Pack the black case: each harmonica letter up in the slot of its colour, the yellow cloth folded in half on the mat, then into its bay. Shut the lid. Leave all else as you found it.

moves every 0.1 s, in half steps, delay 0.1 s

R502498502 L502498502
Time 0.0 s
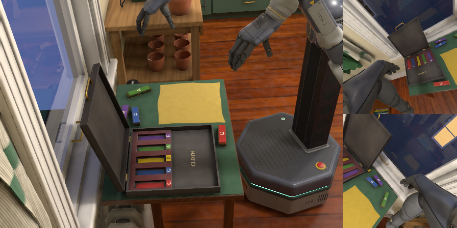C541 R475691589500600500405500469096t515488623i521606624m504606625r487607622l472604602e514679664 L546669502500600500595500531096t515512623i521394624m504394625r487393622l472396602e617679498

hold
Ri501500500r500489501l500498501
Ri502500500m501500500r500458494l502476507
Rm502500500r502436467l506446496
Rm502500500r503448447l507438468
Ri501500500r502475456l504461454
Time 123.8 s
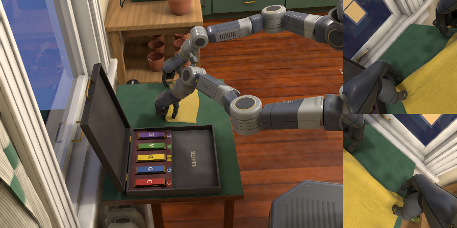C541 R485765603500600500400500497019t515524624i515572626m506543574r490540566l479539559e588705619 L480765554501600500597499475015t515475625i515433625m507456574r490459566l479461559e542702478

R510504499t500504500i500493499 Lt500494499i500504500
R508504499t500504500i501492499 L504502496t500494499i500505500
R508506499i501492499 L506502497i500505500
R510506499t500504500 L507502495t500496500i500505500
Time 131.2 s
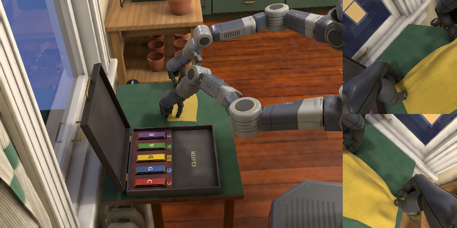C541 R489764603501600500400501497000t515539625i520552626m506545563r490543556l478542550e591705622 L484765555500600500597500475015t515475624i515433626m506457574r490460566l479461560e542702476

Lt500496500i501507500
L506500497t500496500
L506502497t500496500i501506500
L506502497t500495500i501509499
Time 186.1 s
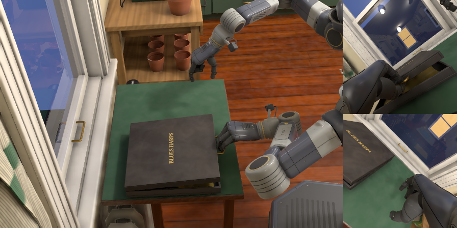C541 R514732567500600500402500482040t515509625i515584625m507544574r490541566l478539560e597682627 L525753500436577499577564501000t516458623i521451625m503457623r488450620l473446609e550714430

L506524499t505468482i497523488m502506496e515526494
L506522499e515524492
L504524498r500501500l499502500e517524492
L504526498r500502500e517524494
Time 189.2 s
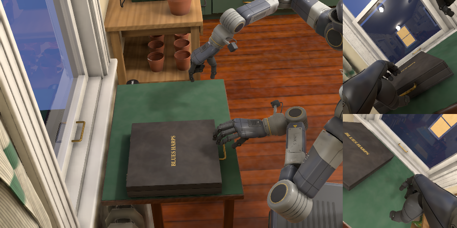C541 R514732567500600500402500482040t515509625i515584625m507544574r490541566l478539560e597682627 L530748500439579500579561501067t515489624i520408624m505407625r487416621l473417609e566735425

L506420501501500470500l500497500e455480545
L506434503500502478500e485520561
L504462500500500486500e512544554
L504488496e513528526
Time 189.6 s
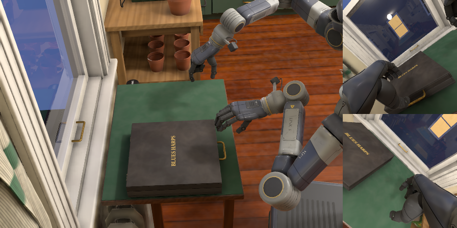C541 R514732567500600500402500482040t515509625i515584625m507544574r490541566l478539560e597682627 L532732501456590500590544500060t515491624i521415625m504415625r487415621l472413609e561736435

hold
hold
hold
hold
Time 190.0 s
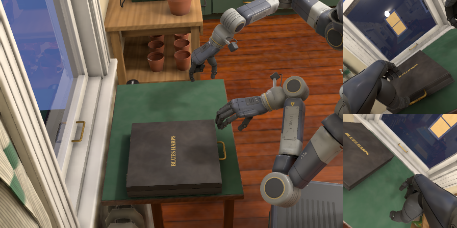C541 R514732567500600500402500482040t515509625i515584625m507544574r490541566l478539560e597682627 L533731500458591500591542501060t515491624i521415625m504415625r487415621l473413609e563740439

hold
L500500498
hold
hold
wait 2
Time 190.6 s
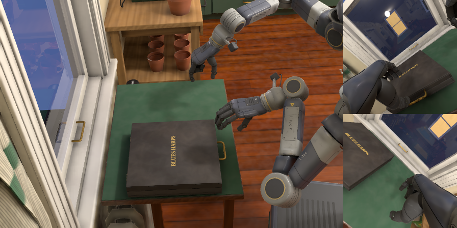C541 R514732567500600500402500482040t515509625i515584625m507544574r490541566l478539560e597682627 L533731500458591500591542501060t515491624i521415625m504415625r487415621l473413609e563740438

hold
hold
hold
hold
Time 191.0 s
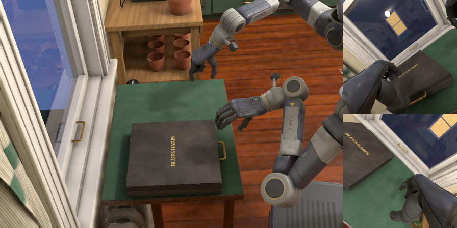C541 R514732567500600500402500482040t515509625i515584625m507544574r490541566l478539560e597682627 L533731500458591500591542501060t515491624i521415625m504415625r487415621l473413609e563740438

hold
hold
hold
hold
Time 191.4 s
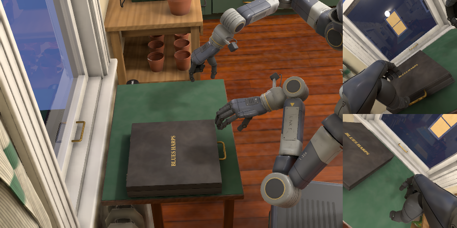C541 R514732567500600500402500482040t515509625i515584625m507544574r490541566l478539560e597682627 L533731500458591500591542501060t515491624i521415625m504415625r487415621l473413609e563740438

done
